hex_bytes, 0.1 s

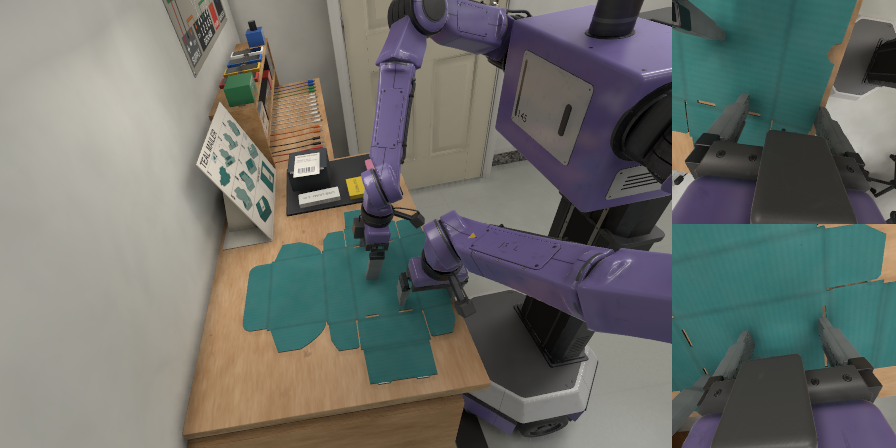R -18 625 553, -22 98 -2, -9 0 100, 94. L 94 621 435, -12 97 21, 99 10 11, 94. Base. Camera 642, -10 67 73, 99 15 0

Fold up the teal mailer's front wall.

8008008008008008000008068057EB84E844854000800800800
